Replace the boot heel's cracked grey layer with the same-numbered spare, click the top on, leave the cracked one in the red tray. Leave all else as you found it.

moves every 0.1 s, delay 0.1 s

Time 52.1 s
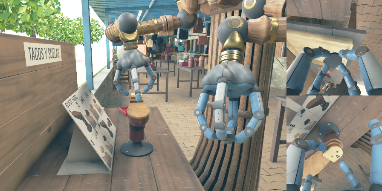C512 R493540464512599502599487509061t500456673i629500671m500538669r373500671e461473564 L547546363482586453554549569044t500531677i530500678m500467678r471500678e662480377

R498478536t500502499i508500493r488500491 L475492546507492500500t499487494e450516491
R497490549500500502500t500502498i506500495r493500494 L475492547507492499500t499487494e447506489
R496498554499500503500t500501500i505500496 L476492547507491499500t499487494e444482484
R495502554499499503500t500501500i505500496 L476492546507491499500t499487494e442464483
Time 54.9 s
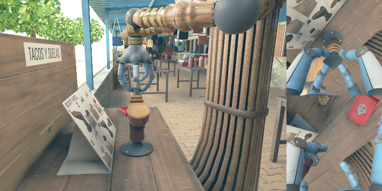C512 R486539542493600496599507509059t500461671i645500658m500540670r355500658e478470648 L493537465500600500495500600044t500531677i530500677m500467678r471500678e560474385

Lt499487494
Lt499487494
R502499500 Lt499487494
Lt499487494
L501501499t499487494
L500503499t499487494
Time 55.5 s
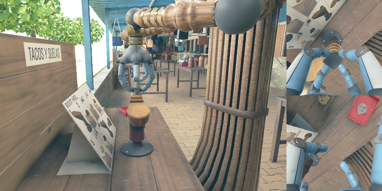C512 R486539542493600496599507509059t500461671i645500658m500540670r355500658e477470648 L493537465500600500495500600044t500531677i530500677m500467678r471500678e560474385

L500505499t499487494
L501504499t499487494m500524488e500500500
L501503500t499487494e500500500
L501502500t499487494e499501501
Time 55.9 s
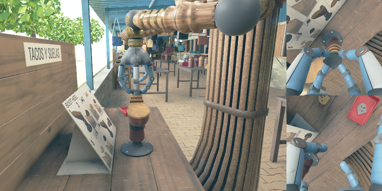C512 R486539542493600496599507509059t500461671i645500658m500540670r355500658e478470648 L493539464500600501495500600044t500531677i530500677m500467678r471500678e560474385

L502502500t499487494
Lt499487494
Lt499487494
Lt499487494
Lt499487494
Lt499480489i479497489m500535480r523498488
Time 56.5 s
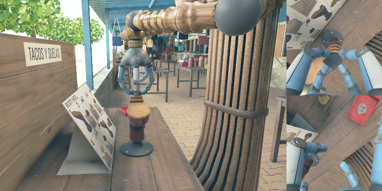C512 R486539542493600496599507509059t500461671i645500658m500540670r355500658e478470648 L493540464500600500495500600044t500531677i530500677m500467678r471500678e561475385

Lt499470482i465497479m500546468r537499477
L501502500t499470482i465497478m500547467r538499476
L501506500t499470482m500547466
L501508500t499471482i465498478m500547467
L501512499t499471482m500546468r535498478
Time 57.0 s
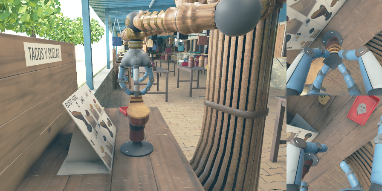C512 R486539542493600496599507509059t500461671i645500658m500540670r355500658e477470648 L493541465500600500495500600042t500530677i529499677m500468678r472500677e561475385

L501514499t500472484i461501474m500544472r539500474
hold
hold
L501508499
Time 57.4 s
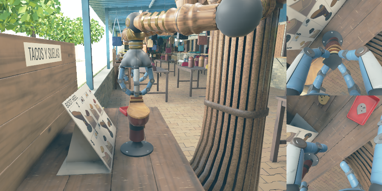C512 R487539542493600496599507509059t500461671i645500658m500540670r355500658e477470648 L493541465500600500495500600042t500530677i529499676m500467678r472500676e561476386

L501503499
L501499499
L501496500
L501496500
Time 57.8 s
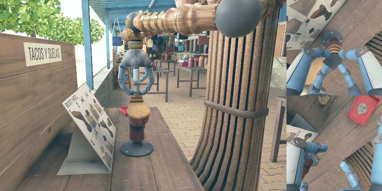C512 R486539542494600496599507509059t500461671i645500658m500540670r355500658e477470648 L493541464501600501495499600042t500530677i529500677m500468678r472500677e561476385

L501496500
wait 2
L501497500t500478488i470500482m500534481r531500481
L501498500t500492497i489500495m500513495r511500495e499497500
Lt500501500i501500500m500499500r499500500e499497500
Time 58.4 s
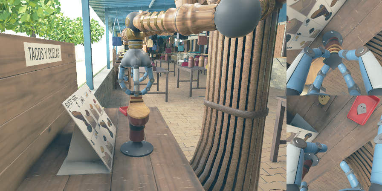C512 R486539542493600496599507509059t500461671i645500658m500540670r355500658e477470648 L493541464500600500495500600043t500530677i529500677m499468678r472500677e561476385

Lt500501500i501500500
Lt500501499i501500499m500499499r499500499
Lt500502499i501500499m500499499r499500499
Lt500506500i506500500m500495500r493500500
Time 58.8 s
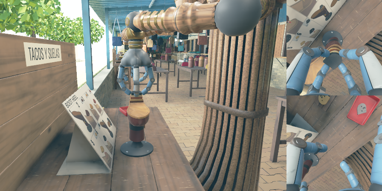C512 R486539542493600496599507509059t500461671i645500658m500540670r355500658e478470648 L493541464500600500495500600048t500533677i531500677m499465678r469500678e561475385

L501498500t500507501i508500501m500494500r491500501
L502489500
L502479498i505500502m501498501
L504469493499500503500t500501501e503482494
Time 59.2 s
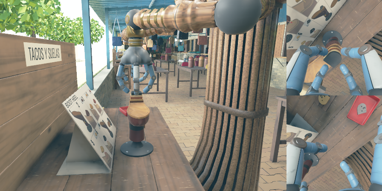C512 R486539542493600496599507509059t500461671i645500658m500540670r355500658e478470648 L493537465500600500495500600060t500540678i539500678m499459678r461500678e560474385

L508465486498499506500e512478488
L515470474496499510500
L521479463494499514500
L523482458494499515500e553492474
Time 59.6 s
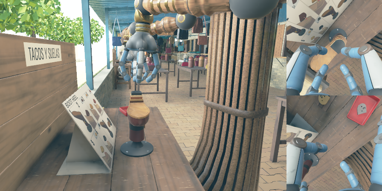C512 R486539542494600496599507509059t500461671i645500658m500540670r355500658e478470648 L497524456488599495494504600061t500541679i541500679m500459679r460500678e567466379

L522483458494499515500e557492476
L521485460494499515500e559497481
L518486465494499514500e555500486
L514490474496499510500e542501492
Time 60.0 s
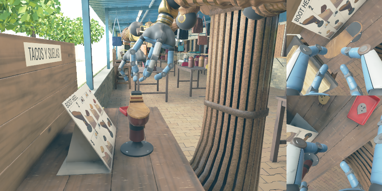C512 R486539542493600496599507509059t500461671i645500658m500540670r355500658e478470648 L505517437465593486491511599061t500541679i541500679m500459679r460500678e593463369

L509493484497500506500
L504496493498500503500
L501499499
L501500501
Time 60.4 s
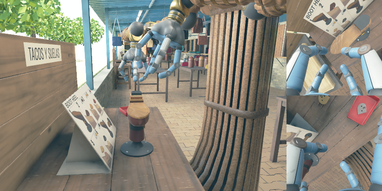C512 R486539542493600496599507509059t500461671i645500658m500540670r355500658e478470648 L508514431457589483489514598061t500541679i541500679m500459679r460500678e607464366

hold
hold
hold
hold
hold
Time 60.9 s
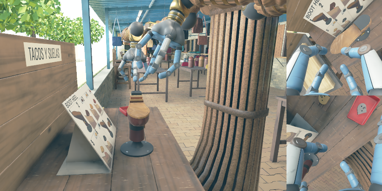C512 R486539542493600496599507509059t500461671i645500658m500540670r355500658e477470648 L508514431457589483489514598061t500541679i541500679m500459679r460500678e607464366

hold
hold
hold
hold
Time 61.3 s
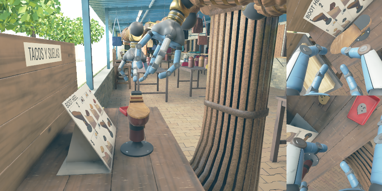C512 R486539542493600496599507509059t500461671i645500658m500540670r355500658e477470648 L508514431457589483489514598061t500541679i541500679m500459679r460500678e607464366

hold
hold
hold
hold
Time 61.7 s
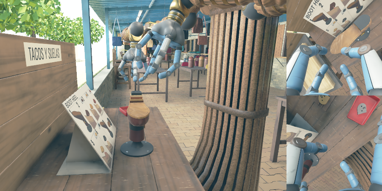C512 R486539542493600496599507509059t500461671i645500658m500540670r355500658e477470648 L508514431457589483489514598061t500541679i541500679m500459679r460500678e607464366

done
